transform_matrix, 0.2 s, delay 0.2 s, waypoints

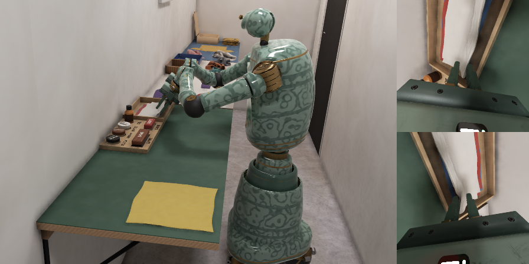R 581 -137 72, 56 1 -83, 83 0 56, 18. L 578 29 63, 55 0 -83, -83 0 -55, 17. Base. Camera 224 1851 674, 8 -93 -36, -99 -11 6
right matrix: -0.005 0.826 0.563 0.581 1.000 -0.001 0.010 -0.137 0.009 0.563 -0.826 0.072; gripper: 0.018
left matrix: -0.004 -0.832 0.554 0.578 -1.000 0.005 0.000 0.029 -0.003 -0.554 -0.832 0.063; gripper: 0.017
base: 0.000 0.000 0.000

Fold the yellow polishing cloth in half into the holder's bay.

right matrix: -0.005 0.872 0.490 0.557 1.000 -0.001 0.012 -0.125 0.011 0.490 -0.872 0.105; gripper: 0.030
left matrix: -0.004 -0.874 0.485 0.553 -1.000 0.006 0.003 0.042 -0.006 -0.485 -0.874 0.103; gripper: 0.030
